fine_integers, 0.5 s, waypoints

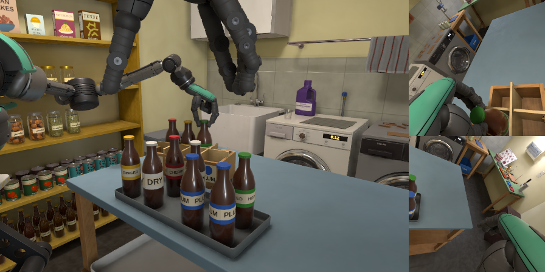R 400 -299 356, 0 0 -100, 100 0 0, 96, tips 15 -12 123, 21 106 124, 4 106 125, -13 107 122, -28 104 102. L 591 311 184, 1 -1 -100, -99 11 -1, 17, tips 14 -27 125, 24 -58 125, 7 -59 125, -10 -43 56, -22 -42 51. Base. Camera 359 -559 368, 25 94 -25, 97 -25 1
40011,-29942,35555,-22217,-22193,12,9600,1496,-1204,12306,2111,10565,12424,396,10632,12532,-1254,10668,12163,-2814,10436,10223,59065,31094,18430,20959,-23381,164,1689,1388,-2653,12454,2417,-5809,12544,653,-5875,12491,-971,-4303,5579,-2209,-4198,5091,0,0,0

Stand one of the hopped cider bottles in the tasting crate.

39946,-29996,35562,-22219,-22197,0,9600,1492,-1200,12307,2112,10562,12425,393,10631,12533,-1256,10666,12164,-2815,10434,10224,58941,31005,17709,20961,-23378,158,193,1889,-4553,11954,2125,-4470,11986,617,-5279,12204,-979,-4325,5566,-2155,-4122,5176,14,8,0
